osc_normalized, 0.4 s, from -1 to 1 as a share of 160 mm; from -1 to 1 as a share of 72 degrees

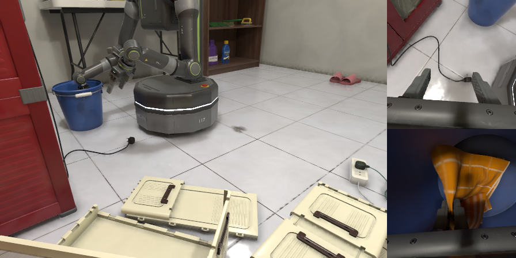R 441 -325 101, -18 -7 -98, 98 -9 -17, 7. L 443 172 340, 27 -52 -81, -88 -47 0, 70. Camera 820 1244 634, -55 -72 -42, -79 61 -1

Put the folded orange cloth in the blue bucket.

[-0.037, 0.012, -0.055, 0.022, 0.053, 0.008, 1.00, 0.000, 0.000, 0.000, 0.000, 0.000, 0.000, -0.27]
